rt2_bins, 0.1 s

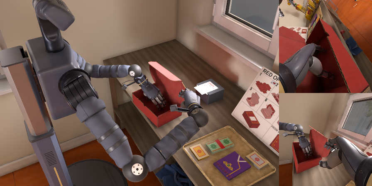R 504 -236 968, 0 64 -77, 57 63 52, 54, tips 15 13 124, 21 81 125, 4 82 125, -13 82 122, -28 84 109. L 500 8 776, 30 0 -95, -17 98 -5, 96, tips 15 10 122, 21 -97 126, 4 -106 125, -12 -107 122, -28 -104 102. Base. Camera -63 -1022 1808, 33 71 -63, 89 -45 -5

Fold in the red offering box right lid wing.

0 134 122 126 129 152 121 112 128 128 128 128 128 128 128 128 128 128 128 128 128 128 128 128 128 128 128 128 128 4 128 128 128 128 128 128 128 128 128 128 128 128 128 128 128 128 128 128
